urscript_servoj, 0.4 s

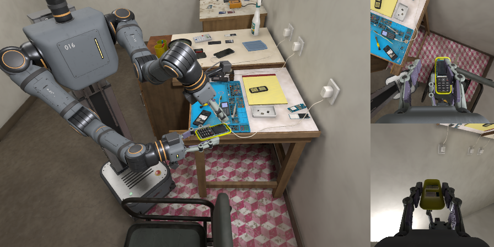R joints 39 -15 61 70 -63 -77, 680 117 308, 36 93 -4, -93 36 0, 48. L joints 69 -16 55 -37 -115 -115, 667 171 365, 16 42 -89, 93 -37 0, 56. Torso joints 730. Camera 1001 -205 817, -57 42 -70, 66 74 -10
servoj([0.6773, -0.2568, 1.0715, 1.2266, -1.0911, -1.3427]) # right
rq_move(140) # right
servoj([1.1970, -0.2844, 0.9550, -0.6424, -2.0145, -2.0133]) # left
rq_move(121) # left
set_torso([0.730])

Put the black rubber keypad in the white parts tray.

servoj([0.6776, -0.2572, 1.0717, 1.2258, -1.0917, -1.3422]) # right
rq_move(159) # right
servoj([1.3256, -0.3716, 0.6815, -0.6096, -1.9434, -1.8357]) # left
